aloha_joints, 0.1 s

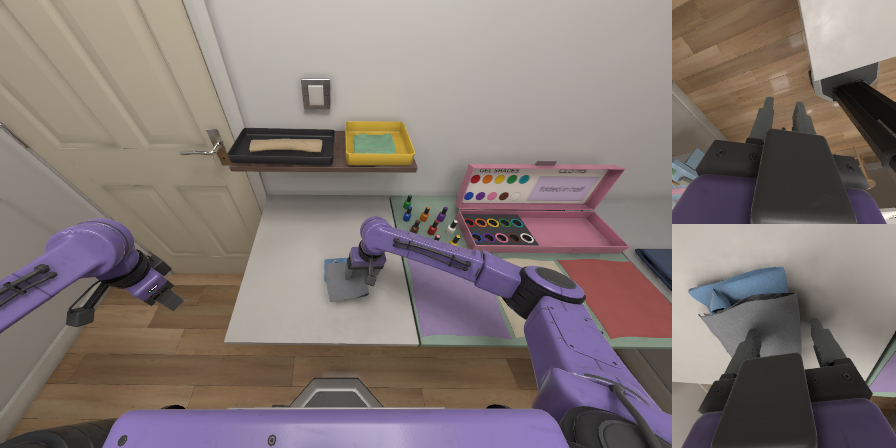R joints 62 35 99 100 -81 -96 87, 465 -78 29, -2 13 -99, 9 -99 -13, 72. L joints 95 104 87 137 -53 -112 40, 326 379 183, 0 1 -100, -50 -87 0, 30. Torso joints 751. Base. Head 0 50. Camera 127 0 682, 64 0 -77, 0 -100 0
[1.655, 1.814, 1.512, 2.387, -0.931, -1.961, 0.692, 0.31, 1.081, 0.617, 1.724, 1.741, -1.407, -1.671, 1.516, 0.77, 0.751, 0.000, 0.000, 0.000, -0.001, 0.872]

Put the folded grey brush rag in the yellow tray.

[1.655, 1.814, 1.512, 2.387, -0.931, -1.961, 0.693, 0.31, 1.071, 0.612, 1.712, 1.728, -1.435, -1.651, 1.504, 0.77, 0.751, 0.000, 0.000, 0.000, -0.002, 0.871]
